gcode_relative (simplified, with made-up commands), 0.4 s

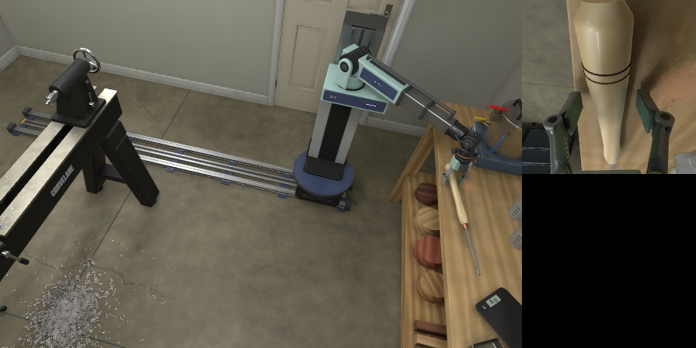R 479 572 22, 25 5 -97, -20 98 0, 67. Base. Camera 1782 -91 1381, -61 -12 -78, -26 96 5

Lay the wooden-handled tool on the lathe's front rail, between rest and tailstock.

G91 G1 X0.0 Y0.0 Z0.0 A0.0 B0.0 C0.0 S27.0
